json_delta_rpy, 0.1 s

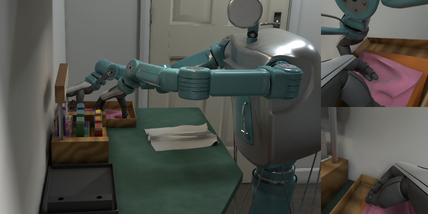R 781 -59 828, 18 52 -84, 98 -12 13, 0, tips 15 40 125, 16 53 126, 6 45 63. L 632 -57 821, -4 -12 -99, -90 44 -1, 70, tips 12 2 124, 21 -78 125, 4 -87 125. Base. Camera 802 1559 1416, -20 -93 -32, -98 20 4

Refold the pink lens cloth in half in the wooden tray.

{"right": {"position": {"x": 1.1, "y": -0.1, "z": -0.6}, "rotation": {"roll": 0.3, "pitch": -0.6, "yaw": -0.2}}, "left": {"grip": 0.71}}
